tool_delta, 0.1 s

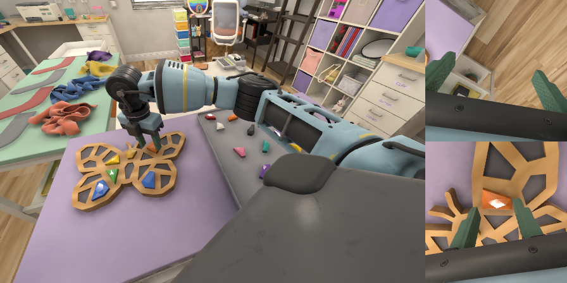R -205 382 358, -1 100 0, 96 1 -28, 48. L -433 146 -108, 0 100 0, -73 0 -68, 110. Base. Head -43 46. Camera 431, 0 72 70, 100 0 0

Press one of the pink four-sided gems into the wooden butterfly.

R503503483499500498500 L500500500 B500500500 E500500
